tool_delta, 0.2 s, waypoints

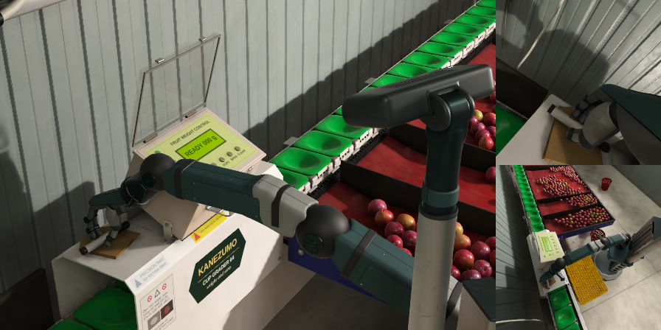R -333 951 1468, -20 98 -4, -78 -14 61, 22, tips 16 30 123, 22 67 125, 4 67 125. Camera 973, -1 47 88, 100 2 0

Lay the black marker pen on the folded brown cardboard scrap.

R501500500500500500509t499492501i500501500m500501500
